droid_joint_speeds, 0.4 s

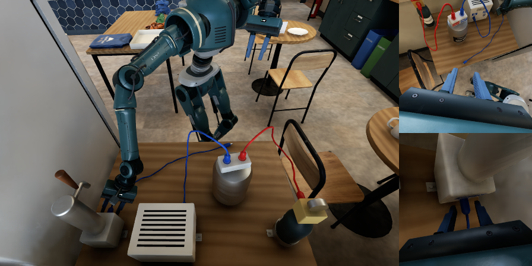R joints 31 83 -87 53 -119 36 -131, 186 -838 797, -13 -65 -75, -63 -52 57, 42. L joints 133 2 -106 95 -46 48 -2, 353 -167 1180, 6 -48 -88, -99 -13 0, 36. Torso joints 435. Base. Camera 618 -795 1487, -44 50 -74, 78 63 -4

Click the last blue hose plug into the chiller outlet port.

[0.01, 0.17, 0.01, 0.32, -0.15, 0.10, 0.18, 0.62, 0.00, 0.00, 0.00, 0.00, 0.00, 0.00, 0.00, 0.67, 0.000, 0.000, 0.000, 0.000]
